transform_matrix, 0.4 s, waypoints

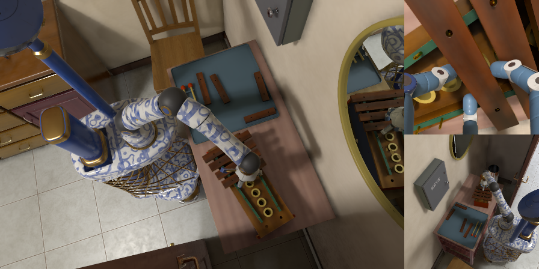R 451 -339 163, -1 2 -100, 73 68 1, 42, tips 0 -27 146, 29 16 147, -24 11 145. Base. Camera 340 -539 1400, -1 33 -94, 95 -30 -11
matrix: -0.685 0.729 -0.011 0.451 0.728 0.685 0.024 -0.339 0.025 0.008 -1.000 0.163; gripper: 0.042; thumb: 0.000 -0.027 0.146; index: 0.029 0.016 0.147; middle: -0.024 0.011 0.145
base: 0.000 0.000 0.000

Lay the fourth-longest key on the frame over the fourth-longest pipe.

matrix: -0.685 0.729 -0.004 0.451 0.728 0.685 0.023 -0.332 0.019 0.013 -1.000 0.194; gripper: 0.050; thumb: 0.000 -0.034 0.146; index: 0.034 0.019 0.147; middle: -0.029 0.016 0.146
